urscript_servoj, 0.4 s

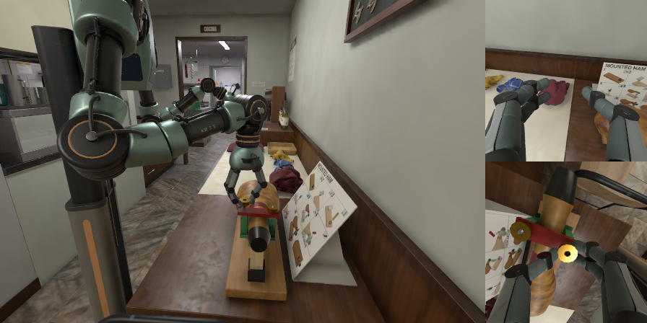R joints -12 34 123 35 -106 -163, 340 -338 280, -2 0 -100, -100 -3 2, 19, tips 0 -18 145, 12 18 146, -12 18 146. L joints -3 12 132 17 -69 83, 547 220 458, 84 -19 -51, -26 -96 -6, 48, tips 0 33 145, 12 -32 147, -12 -32 147. Torso joints 933. Base. Camera 165 -854 556, 29 91 -30, 95 -30 1
servoj([-0.2139, 0.6005, 2.1411, 0.6116, -1.8508, -2.8475]) # right
rq_move(216) # right
set_thumb([0.000, -0.018, 0.145]) # right
set_index([0.012, 0.018, 0.146]) # right
set_middle([-0.012, 0.018, 0.146]) # right
servoj([-0.0464, 0.2047, 2.2985, 0.3047, -1.2032, 1.4561]) # left
rq_move(157) # left
set_thumb([0.000, 0.033, 0.145]) # left
set_index([0.012, -0.032, 0.147]) # left
set_middle([-0.012, -0.032, 0.147]) # left
set_torso([0.933])
set_base([0.000, 0.000, 0.0000])

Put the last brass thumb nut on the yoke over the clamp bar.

servoj([-0.2172, 0.5866, 2.1329, 0.5952, -1.8446, -2.8591]) # right
rq_move(245) # right
set_thumb([0.000, -0.003, 0.139]) # right
set_index([0.012, 0.007, 0.142]) # right
set_middle([-0.012, 0.007, 0.142]) # right
set_index([0.012, -0.032, 0.146]) # left
set_base([0.000, 0.000, -0.0001])
